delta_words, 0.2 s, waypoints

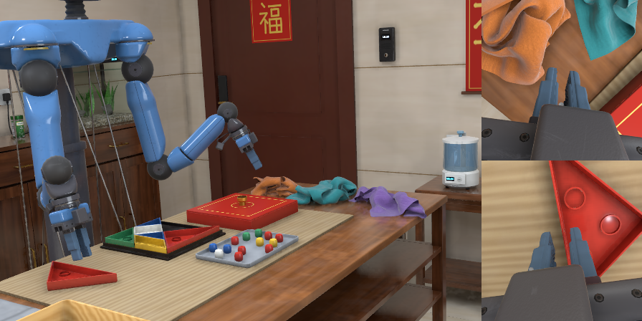R -439 498 1565, 21 97 -13, -55 0 -84, 22. L 36 434 2312, 44 90 1, -2 2 -100, 13. Base. Camera 1386, -1 18 98, 100 6 0

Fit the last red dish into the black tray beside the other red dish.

R down 2 tipaway 0 L right 0 B500500500
